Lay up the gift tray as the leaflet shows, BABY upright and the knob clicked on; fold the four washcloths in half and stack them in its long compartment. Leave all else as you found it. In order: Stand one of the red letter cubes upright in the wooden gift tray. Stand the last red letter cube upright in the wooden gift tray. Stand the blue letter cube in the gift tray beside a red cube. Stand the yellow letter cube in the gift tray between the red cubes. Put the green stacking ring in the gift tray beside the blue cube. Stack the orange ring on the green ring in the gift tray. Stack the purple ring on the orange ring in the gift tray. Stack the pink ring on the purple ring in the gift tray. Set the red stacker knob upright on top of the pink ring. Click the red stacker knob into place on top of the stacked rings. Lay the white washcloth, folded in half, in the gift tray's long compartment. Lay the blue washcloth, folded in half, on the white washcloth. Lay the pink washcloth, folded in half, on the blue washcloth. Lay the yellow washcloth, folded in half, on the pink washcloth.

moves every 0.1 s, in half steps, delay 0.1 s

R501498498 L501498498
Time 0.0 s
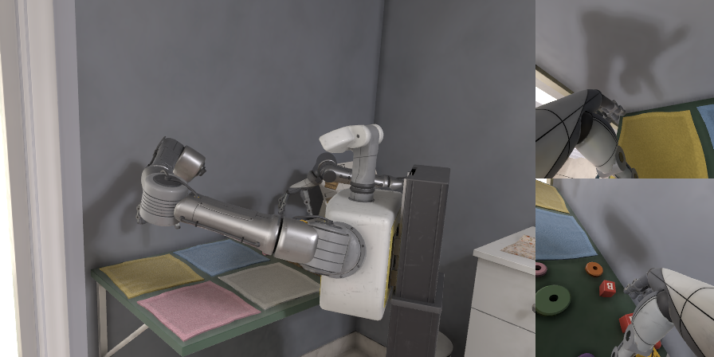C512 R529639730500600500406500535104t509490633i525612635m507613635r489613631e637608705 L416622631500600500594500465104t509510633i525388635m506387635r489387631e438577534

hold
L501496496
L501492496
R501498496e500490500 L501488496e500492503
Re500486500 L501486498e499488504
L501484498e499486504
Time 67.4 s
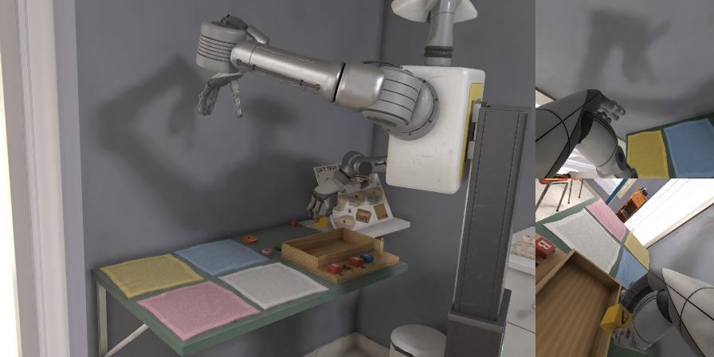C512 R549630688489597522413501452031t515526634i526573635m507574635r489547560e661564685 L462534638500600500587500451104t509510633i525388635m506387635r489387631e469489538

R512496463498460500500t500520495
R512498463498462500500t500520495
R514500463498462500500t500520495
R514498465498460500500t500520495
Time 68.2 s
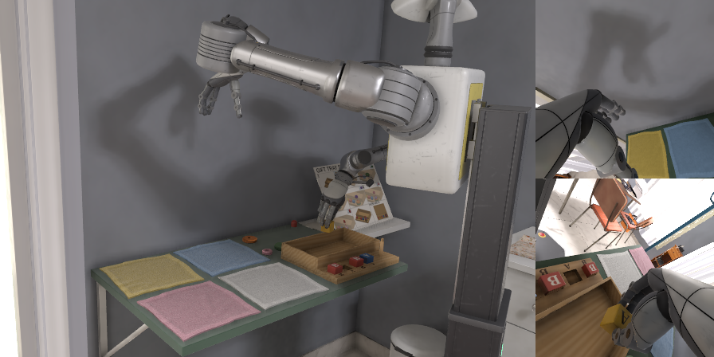C512 R554630674479597513451501413031t515526634i526573635m507574635r489547560e656549695 L462534638500600500587500451104t509510633i525388635m506387635r489387631e469489538

R516500467498460498500t500520495
R516500467500460500500t500520495
R516500467500462500500t499520495
R516500467500462498500t499520495
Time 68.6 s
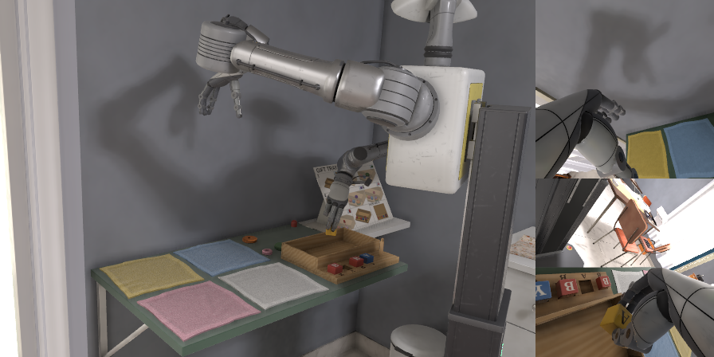C512 R557630667476597507478501403031t515526634i526573635m507574635r489547560e652548697 L462534638500600500587500451104t509510633i525388635m506387635r489387631e469489538

R516500467500462498500t499520495
R514500467500460500500t499520495
R516502467500460500500t499520495
R516502467500462498500t499520495
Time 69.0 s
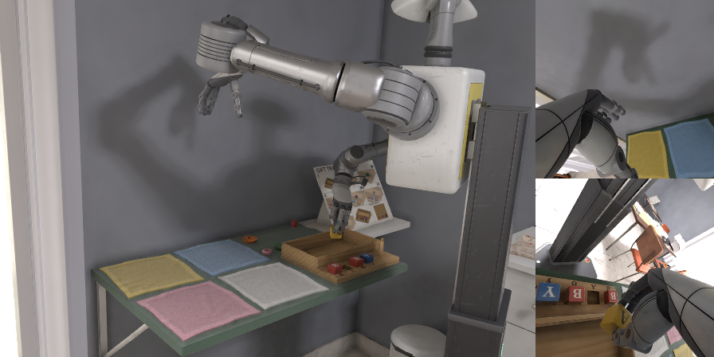C512 R559631662475597501502501400031t515526634i526573635m507573635r489547560e648549698 L462534638500600500587500451104t509510633i525388635m506387635r489387631e469489538

R516502467500462498500t499520495
R516504467500462498500t499520495
R516506467502462500500t499520495
R516508465502462500500t499520495
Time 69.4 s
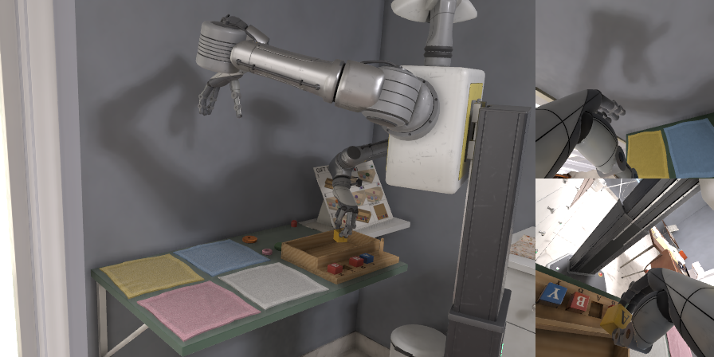C512 R563632654477597494532502405031t515526634i526573635m507573635r489547560e643552699 L462534638500600500587500451104t509510633i525388635m506387635r489387631e469489538

R516508465502462500500t499520495
R514520465500464500500t499520495
R516542467502468500500t499520495
R513558475502478500500t499520495
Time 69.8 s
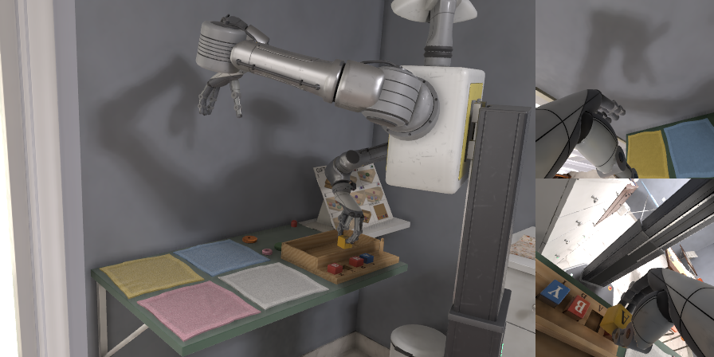C512 R566636648478597488556503417031t515526634i526573635m507573635r489547560e638556698 L462534638500600500587500451104t509510633i525388635m506387635r489387631e469489538

R508562485502488500500t499520495
R503554492t499520495
R500540496502498500500t499520495
R502524498t499520495
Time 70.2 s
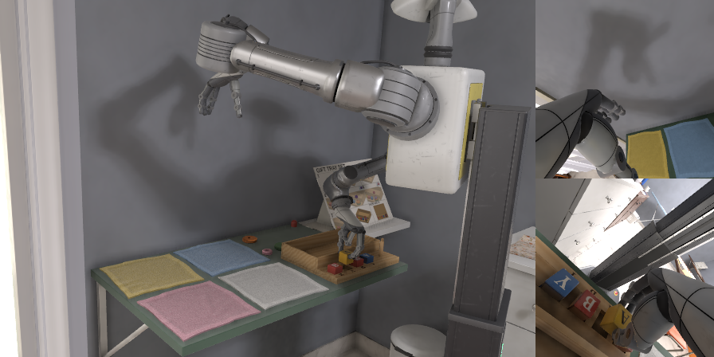C512 R567648645479597487562503422031t515526634i526573635m507573635r489547560e635564695 L462534638500600500587500451104t509510633i525388635m506387635r489387631e469489538

Rt499520495
Rt498520495
R500498498t498520495
Rt498520495
Rt498520495
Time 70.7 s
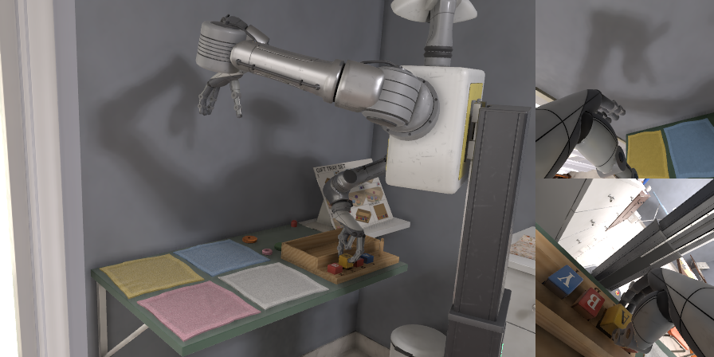C512 R567650645479597488563504422031t515526634i526573635m507573635r489547560e634566694 L462534638500600500587500451104t509510633i525388635m506387635r489387631e469489538

R500500498t498520495
R500504496t498520495
R500504496t498520495
R500504496t498520495
R500504498t498520495
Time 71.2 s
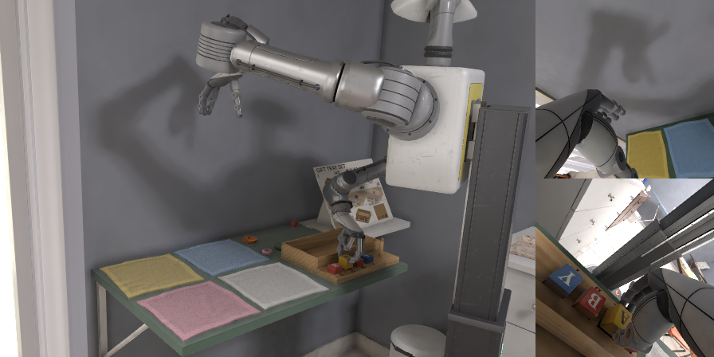C512 R567651645479597488563504422031t515526634i526573635m507573635r489547560e634566693 L462534638500600500587500451104t509510633i525388635m506387635r489387631e469489538

R500504498t498520495
R500504498t498520495
R500504496t498520495
R502504496t498520495
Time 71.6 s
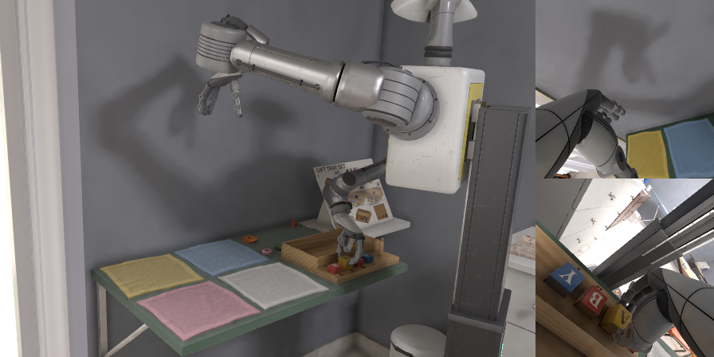C512 R567652645479597488563504422031t515526634i526573635m507573635r489547560e634567693 L462534638500600500587500451104t509510633i525388635m506387635r489387631e469489538

R502504498t498520495
R500504498t498520495
R500504498t498520495
Rt498520494
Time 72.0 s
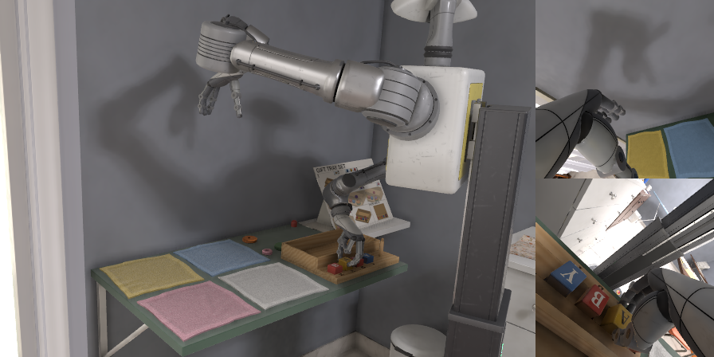C512 R567654645479597488563504422031t515526634i526573635m507573635r489547560e634567693 L462534638500600500587500451104t509510633i525388635m506387635r489387631e469489538

Rt498520494
Rt498520495
Rt498520495
Rt497520495
Rt497520495
Rt497520495i499491498
Rt497520495
Rt497520495
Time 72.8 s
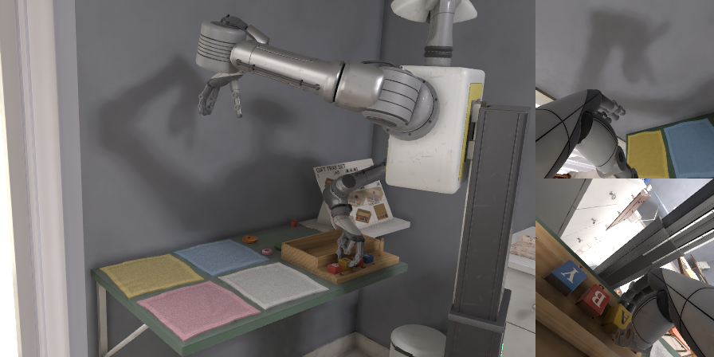C512 R567654645479597488563504422031t515526634i526573635m507573635r489547560e634568693 L462534638500600500587500451104t509510633i525388635m506387635r489387631e469489538

Rt497520495
Rt497520495
Rt498515496i499493498m500493497
Rt499505499i500498499m500498499
R502498496t500499500i500501500m500501500
hold
Rt500499500i500501500m500501500
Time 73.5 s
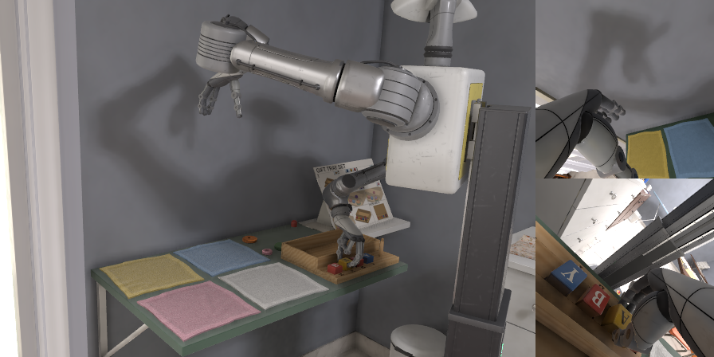C512 R567654645479597488563504422033t514525634i526574635m507574635r489547560e634568693 L462534638500600500587500451104t509510633i525388635m506387635r489387631e469489538

Ri500501500m500501500
Rt500498500i500503500m500503500
Rt499497500i500503500m500503500
Ri500503500
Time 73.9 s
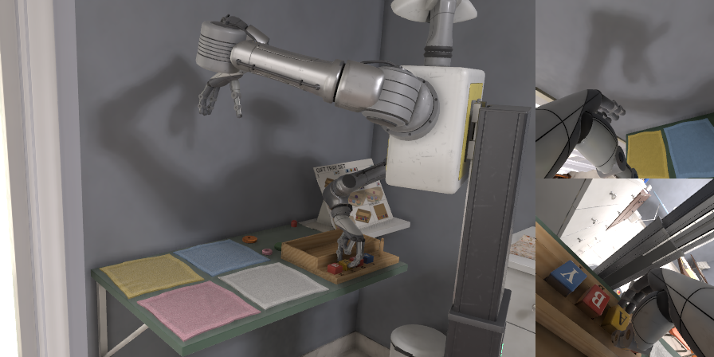C512 R567654645479597488563504422036t514524634i526576636m507576635r489547560e634568692 L462534638500600500587500451104t509510633i525388635m506387635r489387631e469489538

Rt500499500i500502500m500502500r500499503
Rr500499506
R500496496r500499506
R500486496r500499506
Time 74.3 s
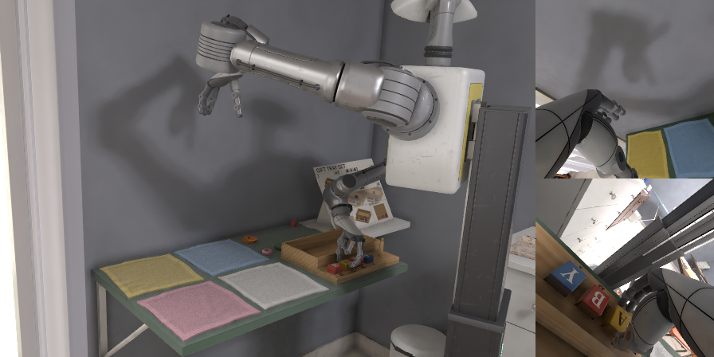C512 R567654645479597488563504422041t514522634i526579636m507579635r489546563e634568693 L462534638500600500587500451104t509510633i525388635m506387635r489387631e469489538

R500472498t500501500r500498505
R498454502500504498500
R493442507500508498500r500499502
R482438518500516496500r500500501
